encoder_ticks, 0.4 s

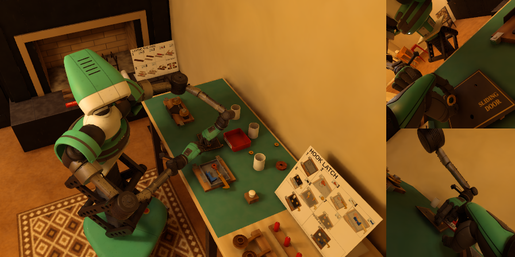R joints 67 19 -95 97 131 12 -70, 424 232 56, 25 68 -69, 23 65 73, 20, tips 15 22 124, 15 71 125, 6 43 74, -10 40 66, -21 40 59. L joints 85 57 -89 77 116 -99 -123, 447 318 30, -1 0 -100, 79 61 -1, 19, tips 15 -28 124, 24 -60 125, 6 -63 125, -10 -42 56, -22 -42 51. Torso joints 229. Base. Camera 899 -960 1389, -29 68 -68, 93 36 -3
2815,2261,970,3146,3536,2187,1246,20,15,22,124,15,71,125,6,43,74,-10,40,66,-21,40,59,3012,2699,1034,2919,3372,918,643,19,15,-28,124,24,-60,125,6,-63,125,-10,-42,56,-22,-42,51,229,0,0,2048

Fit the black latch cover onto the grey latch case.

2815,2261,970,3146,3536,2187,1247,21,15,22,124,15,72,125,6,43,73,-10,40,66,-22,40,59,2999,2716,1052,2915,3400,968,731,4,16,-48,118,22,-50,122,5,-52,121,-11,-43,56,-22,-42,51,229,0,0,2048
